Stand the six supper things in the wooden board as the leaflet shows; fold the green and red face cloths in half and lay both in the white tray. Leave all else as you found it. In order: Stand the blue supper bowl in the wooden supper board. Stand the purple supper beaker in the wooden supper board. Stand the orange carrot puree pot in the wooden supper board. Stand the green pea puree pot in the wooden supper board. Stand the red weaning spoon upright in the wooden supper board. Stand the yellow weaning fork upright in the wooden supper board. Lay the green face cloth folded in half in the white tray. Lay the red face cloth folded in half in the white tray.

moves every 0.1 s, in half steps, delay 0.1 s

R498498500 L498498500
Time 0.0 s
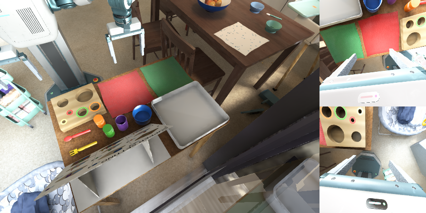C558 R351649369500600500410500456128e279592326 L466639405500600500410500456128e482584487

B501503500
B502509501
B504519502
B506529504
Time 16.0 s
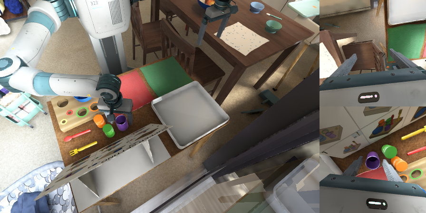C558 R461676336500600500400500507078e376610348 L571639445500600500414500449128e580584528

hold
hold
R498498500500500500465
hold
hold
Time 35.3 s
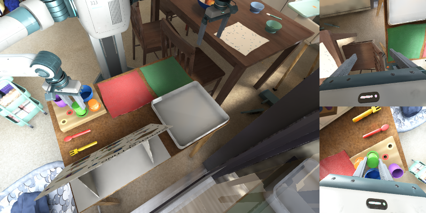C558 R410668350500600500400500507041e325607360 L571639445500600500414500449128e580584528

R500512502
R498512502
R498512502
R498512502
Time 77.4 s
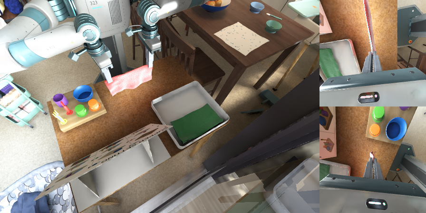C558 R448648377504600503441500580004e364599349 L494648404500600500450500587004e559577456

R631468511496510503500e636452512 L630468515
R631482511497510505500 L632480515
R631492511496512503500 L630490513500498498500
R630498511496510503500 L630496513e538520571
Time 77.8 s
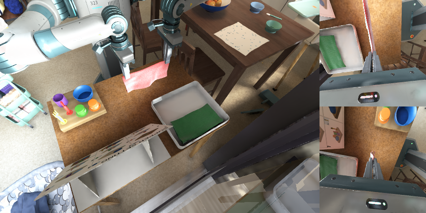C558 R469643378501600502445499583004e386589351 L516643406499600500450500587004e568578470

R628498512496508503500 L628498514e533520568
R619498507 L619498509e525514555
R604500501 L604500503
R584504492 L586502494
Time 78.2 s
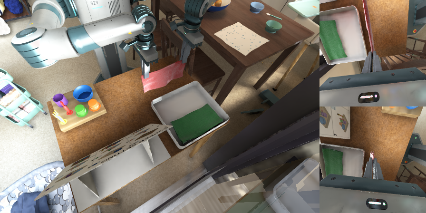C558 R488643380499600501448499586004e407587356 L534643407499600500449500586004e574581482

R566512485 L567508487
R547526476 L547522478
R532540471 L532538474
R521552470 L521550470
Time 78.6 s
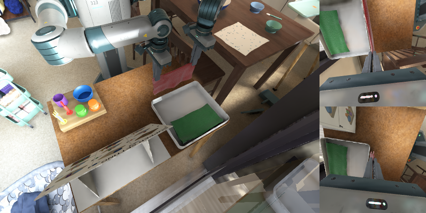C558 R501645378499600501449499586004e418588360 L547645405499600500449500586004e576584485

R515558469 L518556471
R515560469 L516558471
R515558467 L517556469
R520552462 L520552462
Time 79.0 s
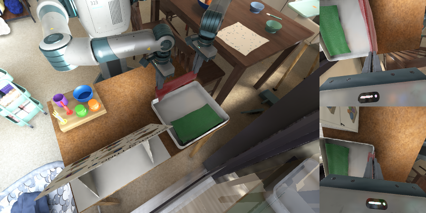C558 R505655372499600501448499586004e421594360 L551655400500600500449499586004e576589482

R523548456 L525548455e490526463
R530548447 L530546447e484522454
R531550440 L533548442
R533554440 L535552440
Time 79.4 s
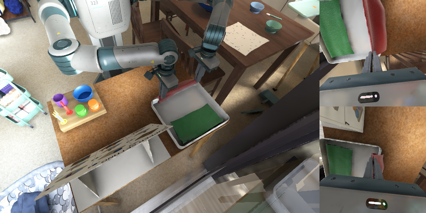C558 R509663366499600501449499586004e424599361 L555663393499600501449499586004e575593476

R533556440 L535556442
R531560444 L533560444
R530560447 L530562447
R524558451 L527558453
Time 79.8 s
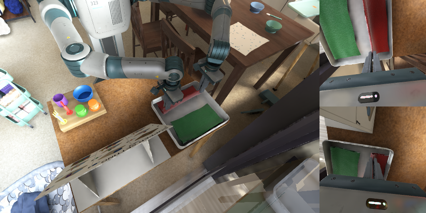C558 R515672356499600501449499586004e430605364 L561672383499600501449499586004e571598468

R522552458 L524550460
R517542467 L517540469
R510530476 L512528476
R506516485 L508516487
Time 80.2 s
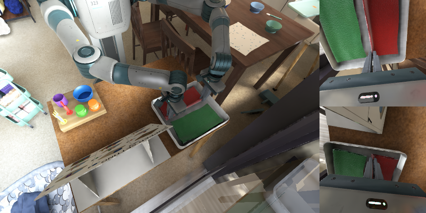C558 R519681348499600501449499586004e436611368 L565681376499600500449499586004e568604461

L503506493
Re511504508 Le494500491
R496502501
hold
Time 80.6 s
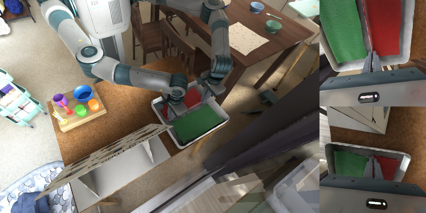C558 R520683346500600501449499586004e438612370 L566684374500600500449500586004e567606459

hold
hold
R496500503500500500518 L498498500500500500518
hold
hold
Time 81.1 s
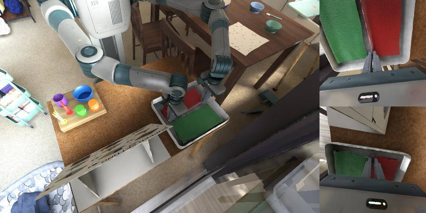C558 R520684346500600500449499586022e438612370 L566684374500600500449500586016e567605459

hold
hold
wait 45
R498484500 L498484500
R496460501500502498500 L496460499500498498500
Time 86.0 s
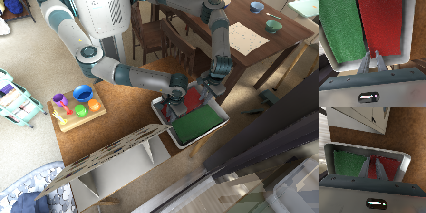C558 R520684346499600501449499586022e438612370 L566684374500600500449500586022e567605459

R491434510 L491432506
R483414523 L483410521
R471404543 L471404543500500500500e516450534
R460404565 L460404565e525448553
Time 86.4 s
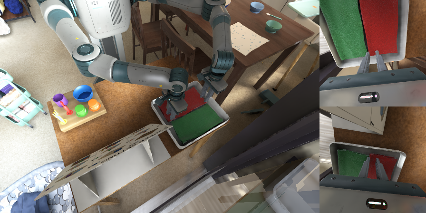C558 R519675347500600500449500586022e436608368 L565675375500600500449500586022e567601460

R448408581 L450410581e526448563
R444412590 L446410590
R442412593500500502540e456452481 L444412592502500502540
R442412593500500502540e461448486 L444412592502500502540
